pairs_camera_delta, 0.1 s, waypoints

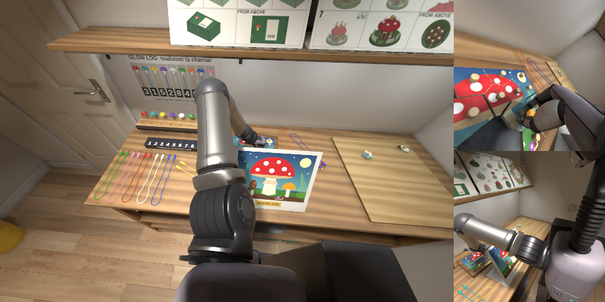R 168 -17 822, 5 59 81, 97 -21 9, 2, tips 13 29 104, 13 48 106, 6 37 55, -8 35 49. Base. Head -85 52. Camera 683, 0 -61 -79

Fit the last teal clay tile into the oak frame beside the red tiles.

position x=+0 y=+2 z=+2 rotation rx=-0.3 ry=-0.3 rz=+0.1 grip=-1 thumb thumb_x=+0 thumb_y=+7 thumb_z=-2 index index_x=+1 index_y=-7 index_z=-2 middle middle_x=+0 middle_y=+0 middle_z=+0 ring ring_x=+0 ring_y=+0 ring_z=+0 | base forward=+1 left=+0 turn_left=+0.0 | head pan=+0.5 tilt=-0.1
